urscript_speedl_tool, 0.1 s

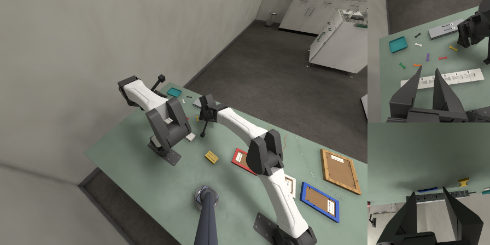R 156 624 496, 16 72 67, -97 1 23, 58. L -89 443 488, 49 69 54, 52 27 -81, 30. Camera 637, 0 80 60, 100 0 0

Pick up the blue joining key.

speedl(in_tool([-0.001, -0.009, 0.000, 0.00, 0.00, 0.00]), a=5) # right
rq_move(110) # right
speedl(in_tool([0.000, 0.000, 0.000, 0.00, 0.00, 0.00]), a=5) # left
rq_move(155) # left
